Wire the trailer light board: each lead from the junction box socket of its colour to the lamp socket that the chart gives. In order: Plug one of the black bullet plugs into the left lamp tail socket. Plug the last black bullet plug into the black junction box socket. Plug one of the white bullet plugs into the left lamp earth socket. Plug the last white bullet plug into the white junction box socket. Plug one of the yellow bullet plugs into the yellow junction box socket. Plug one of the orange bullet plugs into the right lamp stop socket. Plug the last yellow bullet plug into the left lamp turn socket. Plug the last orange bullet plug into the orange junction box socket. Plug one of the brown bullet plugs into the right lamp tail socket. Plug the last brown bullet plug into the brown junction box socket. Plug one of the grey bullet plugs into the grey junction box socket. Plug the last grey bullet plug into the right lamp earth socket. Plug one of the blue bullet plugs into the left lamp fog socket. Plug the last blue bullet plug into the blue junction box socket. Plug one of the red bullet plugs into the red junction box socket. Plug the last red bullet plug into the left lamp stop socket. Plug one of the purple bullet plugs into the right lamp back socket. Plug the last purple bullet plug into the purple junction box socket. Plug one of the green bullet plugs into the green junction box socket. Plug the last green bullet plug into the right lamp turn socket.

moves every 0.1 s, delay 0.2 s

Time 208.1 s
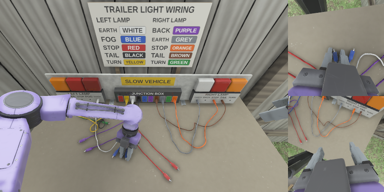C546 R602580313480593532584500554080e634582234 L478651301481587454407500537024e415569306 E500546

L500494501
L501487503500500500504
L503476508
L505469513e502485499
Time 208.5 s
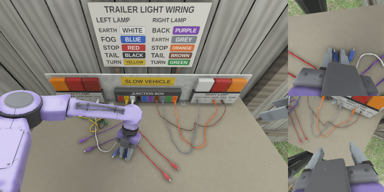C546 R602580313479593532584500554080e634582234 L478651301481587454407500537024e415569306 E500546

L506470514
L505477512
L503487507
L501494504
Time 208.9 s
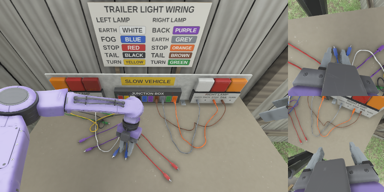C546 R602580314479593532584500554080e634582234 L480642305481587454407500537028e415564306 E500546

hold
hold
hold
L499504499500494500500
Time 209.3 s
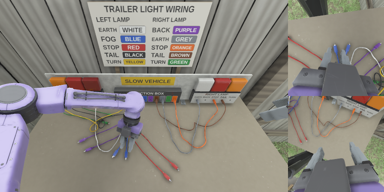C546 R602580313479593532584500554080e634582234 L480639306481587454407500537028e416562306 E500546

L498507498500487500500
L496514496500477500500
L495519495500471499500
L495524495500472499500
L497526496500478500500
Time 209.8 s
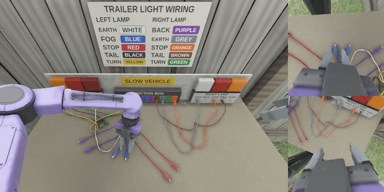C546 R602580313479593532584500554080e633582234 L480641306487587452403500526028e413563305 E500546

L498522497
L500517498500494500500e496511499
L500510499e496509499
L500505500501500500472
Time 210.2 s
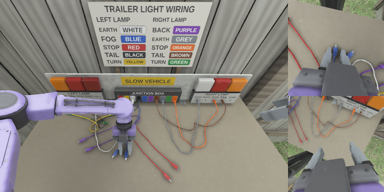C546 R602580313480593532584500554080e634582234 L479648304500587450400500499028e408567303 E500546

hold
hold
L500500500500500500500
L500498500
